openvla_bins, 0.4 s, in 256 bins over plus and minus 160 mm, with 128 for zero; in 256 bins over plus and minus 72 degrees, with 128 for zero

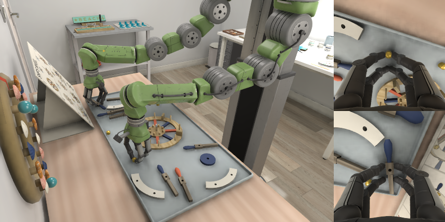R -354 -47 1192, -2 84 54, -71 36 -60, 19, tips 18 -17 147, 18 18 146, -18 18 147, -18 -17 147. L -107 164 872, -3 84 54, -70 -40 59, 10, tips 18 11 147, 18 -15 147, -18 -5 146, -18 5 146. Base. Camera 630, 3 -84 -54

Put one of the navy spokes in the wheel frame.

128 128 128 128 128 128 28 128 128 128 128 128 128 128 123 128 128 134 128 128 128 128 128 128 128 0 128 128 128 128 128 128 128 128 128 128 128 128 128 128 128
